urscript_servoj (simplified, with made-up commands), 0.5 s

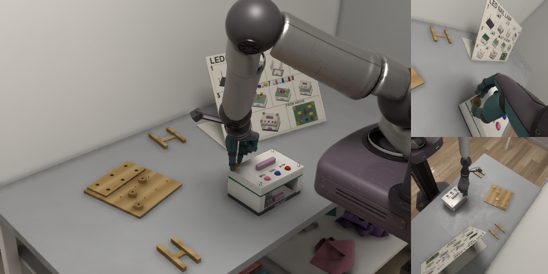R joints -54 65 -41 113 -1 10 93, 478 25 112, 0 0 -100, 51 -86 0, 27, tips 15 25 124, 23 68 125, 7 67 125, -10 40 65, -21 39 58. Torso joints 813. Base. Camera -356 961 891, 62 -61 -49, -69 -73 3
servoj([-0.9394, 1.1333, -0.7199, 1.9731, -0.0215, 0.1824, 1.6299])
rq_move(184)
set_thumb([0.015, 0.025, 0.124])
set_index([0.023, 0.068, 0.125])
set_middle([0.007, 0.067, 0.125])
set_ring([-0.010, 0.040, 0.065])
set_little([-0.021, 0.039, 0.058])
set_torso([0.813])
set_base([0.000, 0.000, 0.0000])

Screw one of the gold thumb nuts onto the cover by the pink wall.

servoj([-0.9481, 1.1440, -0.7174, 1.9960, -0.0206, 0.1194, 1.5961])
rq_move(243)
set_thumb([0.016, 0.038, 0.121])
set_index([0.023, 0.061, 0.124])
set_middle([0.006, 0.059, 0.123])
set_ring([-0.010, 0.040, 0.063])
set_little([-0.021, 0.039, 0.056])
